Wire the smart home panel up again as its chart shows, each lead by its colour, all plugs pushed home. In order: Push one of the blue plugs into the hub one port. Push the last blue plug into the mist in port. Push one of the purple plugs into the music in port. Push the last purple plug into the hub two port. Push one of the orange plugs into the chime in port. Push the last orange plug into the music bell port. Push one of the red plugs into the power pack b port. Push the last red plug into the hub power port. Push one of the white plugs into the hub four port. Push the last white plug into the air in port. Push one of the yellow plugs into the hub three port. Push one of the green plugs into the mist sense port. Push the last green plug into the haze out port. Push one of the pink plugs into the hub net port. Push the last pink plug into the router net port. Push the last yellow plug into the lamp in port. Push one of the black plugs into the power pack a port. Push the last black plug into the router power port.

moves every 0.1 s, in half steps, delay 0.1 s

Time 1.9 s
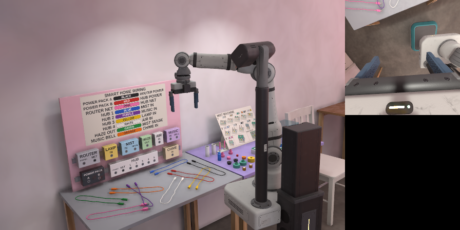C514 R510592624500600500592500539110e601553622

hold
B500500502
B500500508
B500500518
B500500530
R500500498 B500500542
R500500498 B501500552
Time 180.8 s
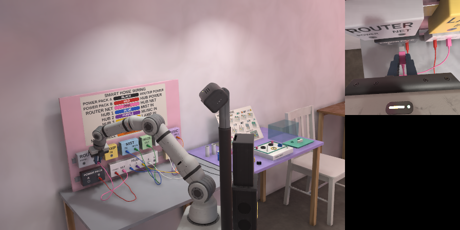C514 R374688712474590536581500558014e470616649

hold
hold
R497502508500498500500
R493502516
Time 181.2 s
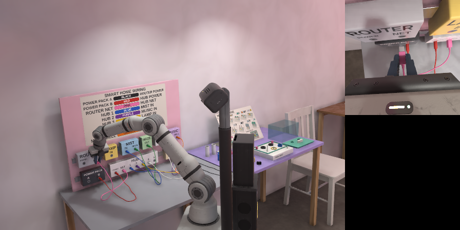C514 R374688713474590536581500559014e469616650

R489504523
R489502521
R491500517500498500500
R495500510
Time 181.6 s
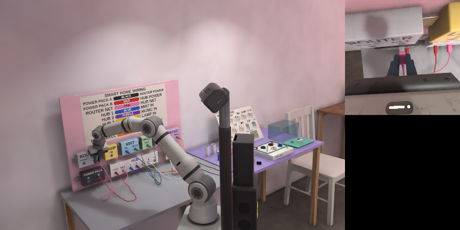C514 R371689717474590535580500559014e467619652

R495498508
R493498508
R493500510
R491500513
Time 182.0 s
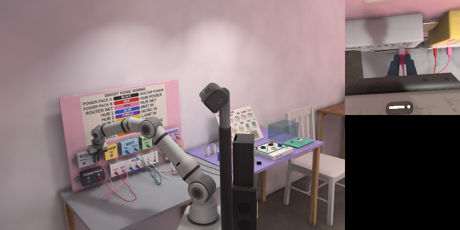C514 R370689719474590535580500560014e466621654

R491500513
R489502515
R487502517
R487502517
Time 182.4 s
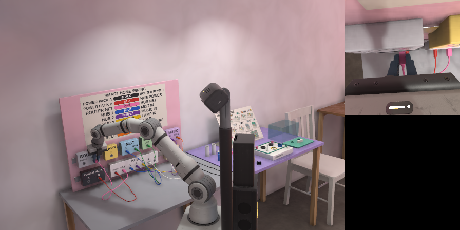C514 R369689720474590534580500560014e464623655

R491502513
hold
R494502506
R500502500
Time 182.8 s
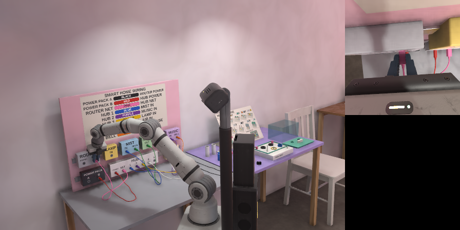C514 R369689720474590534580500560014e464623655

hold
hold
hold
R500500500500500500512
hold
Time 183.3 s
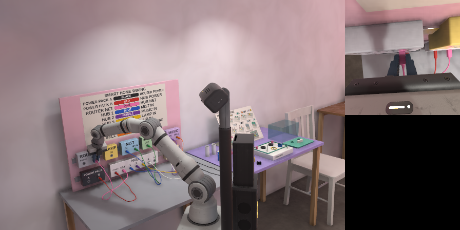C514 R369689720473590535580500560014e465622655

hold
hold
hold
hold
R513482491
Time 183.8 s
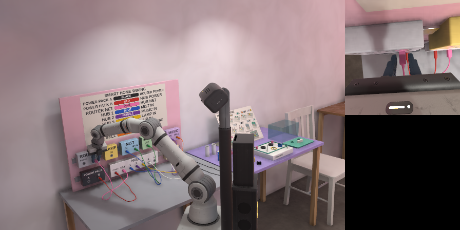C514 R369689720473590535580500560026e465622655

R533464482500496500500
R568452474500484500500
R598456472500472500500
R619470474500464502500
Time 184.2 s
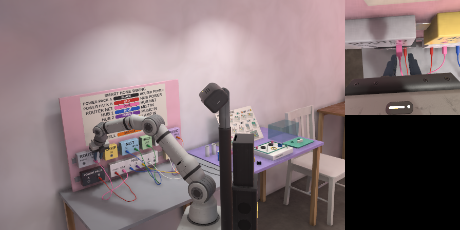C514 R379682716471590533575500566026e478610649

R625484474500460502500
R627496478500460500500
R625502482500458500500
R623508484500458500500
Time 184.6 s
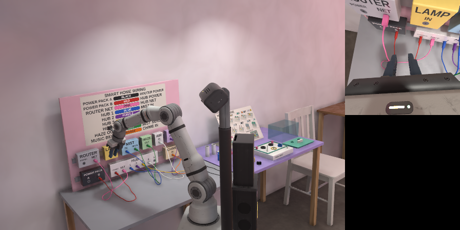C514 R405679711461589524554500584026e500598642

R621514484500458500500
R619518484500456500500
R619520484500454500500
R621524486500454500500
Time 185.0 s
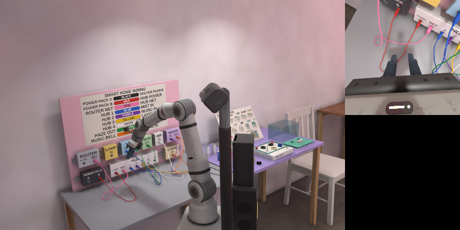C514 R430682707455588512526500597026e514594635

R623528486500452500500
R625530486500452500500
R625534488500452500500
R625536488498452500500
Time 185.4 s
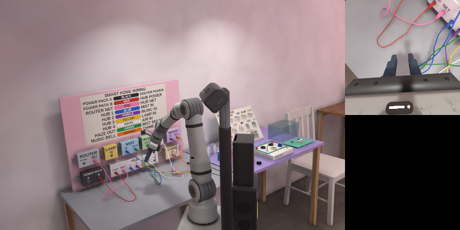C514 R456688704452588497492500600026e521593633

R623540488498452500500
R623544488498452500500
R623548488500452500500
R624552490498454500500
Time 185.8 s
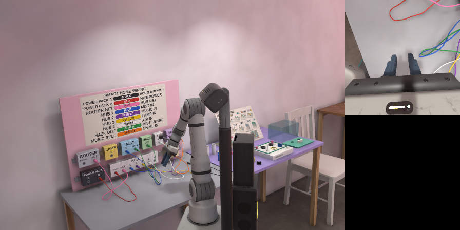C514 R481696701455587481460499591026e524594638

R621554488498456498500
R620560490498458498500
R616566491500460498500
R606574491498464498500
